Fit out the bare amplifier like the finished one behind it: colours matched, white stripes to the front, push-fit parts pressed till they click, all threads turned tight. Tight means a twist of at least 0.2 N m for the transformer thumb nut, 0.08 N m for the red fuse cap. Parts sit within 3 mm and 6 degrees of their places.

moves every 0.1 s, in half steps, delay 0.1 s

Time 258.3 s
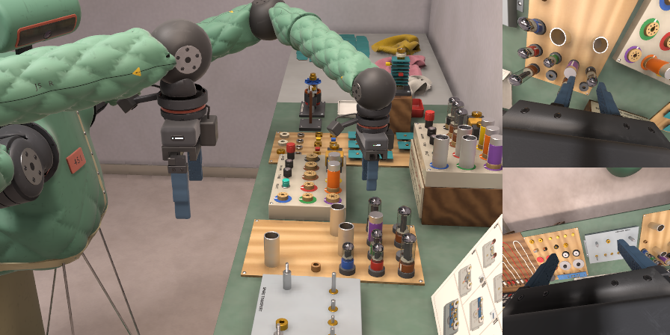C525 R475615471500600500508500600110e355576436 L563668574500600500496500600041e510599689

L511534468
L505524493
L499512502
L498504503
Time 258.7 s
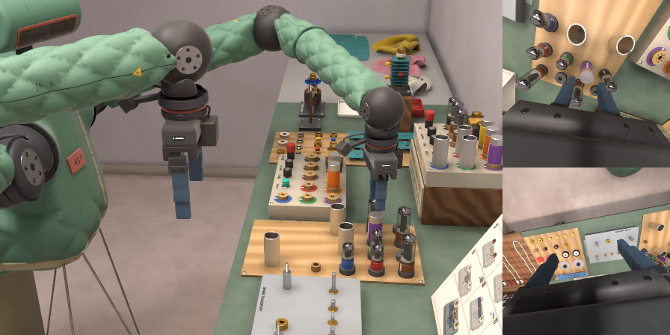C525 R476615471500600500508500600110e355576436 L565674570500600500495500600041e511603685

hold
hold
hold
L498516503
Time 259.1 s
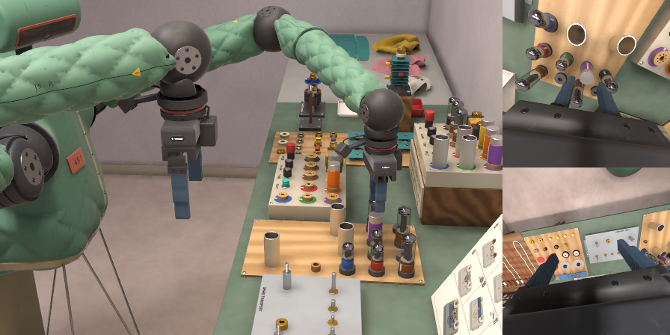C525 R475615471500600500508500600110e355576436 L565674570500600500495500600041e512603685

L498534503
L498550503e509530484
L498550503
L496542502
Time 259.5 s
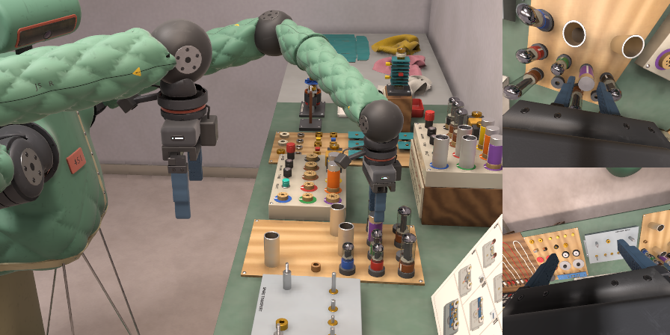C525 R476615471500600500508500600110e355576436 L565684570500600500495500600041e513607684

L498524503
L499508502
hold
hold
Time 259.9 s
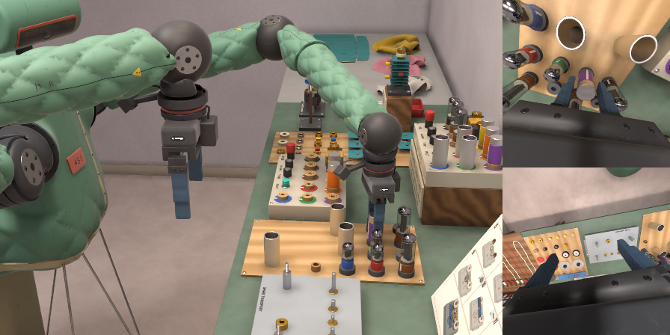C525 R475615471500600500508500600110e355576436 L565687570500600500495500600041e513609684

hold
L499498502500500500460
hold
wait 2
L496480502
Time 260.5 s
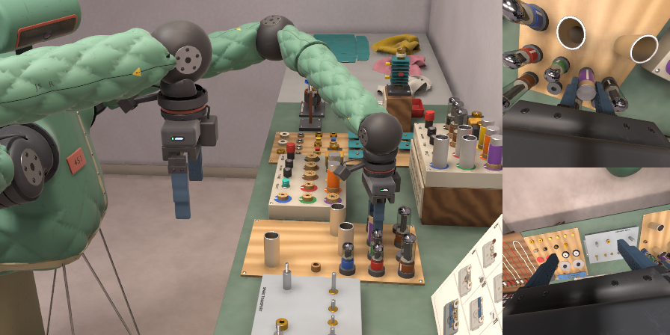C525 R476615471500600500508500600110e355576436 L565687570500600500495500600029e513609684

L498450503
L497418505
L495396511e490460497
L484400526500504500500e486456512
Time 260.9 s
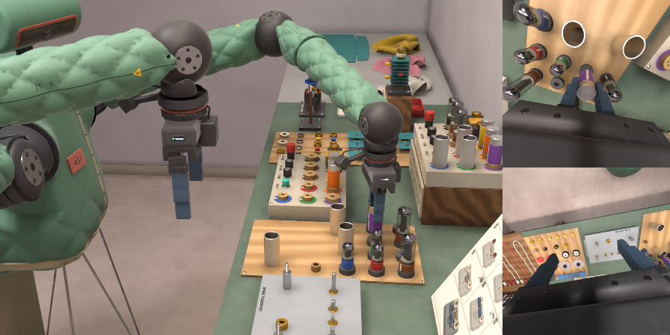C525 R476615471500600500508500600110e355576436 L565676571500600500495500600029e511602686

L472412549500510500500
L464442575500514500500
L456470592499518502500
L450498597500520503500e483504589
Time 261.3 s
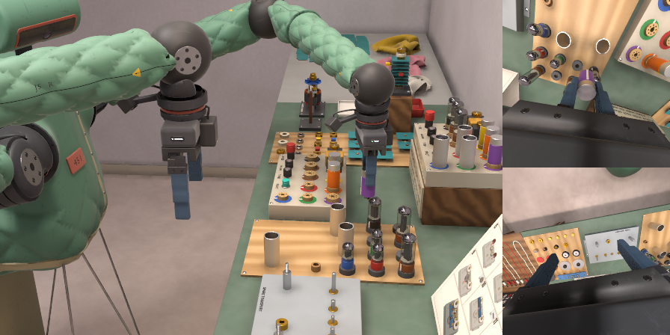C525 R475615471500600500508500600110e355576436 L559661581501600500503500600029e507596700

L448514600502520501500e481510592
L451528593502520501500e482518583
L455542583500518500500e485528576
L466548562500512500500e492530553
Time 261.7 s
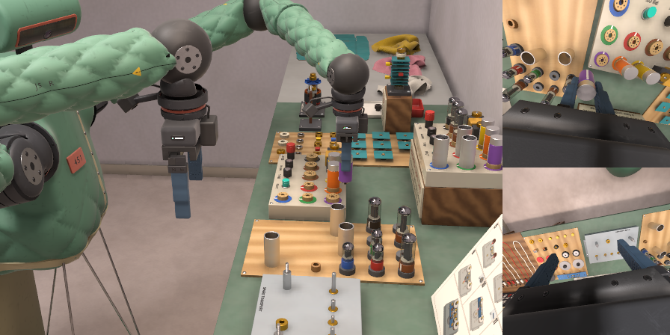C525 R475615471500600500508500600110e355576436 L549665600500600500517500599029e502598720

L482544536500506500500e501528523
L493532513e507522500
L498520503e509516491
L497508500
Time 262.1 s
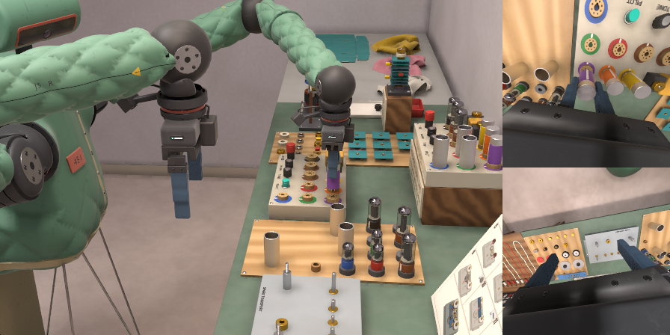C525 R476615471500600500508500600110e355576435 L546674607500600500521500598029e501601724

L496500502500500500500
hold
hold
hold
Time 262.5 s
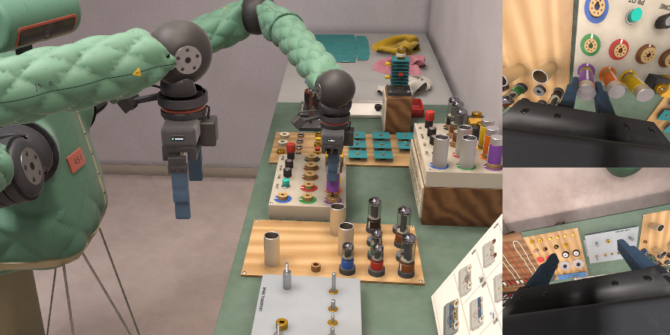C525 R475615471500600500508500600110e355576435 L545675607500600500521500598029e501601724

L499500502
L499502502
L499502502
L499502502
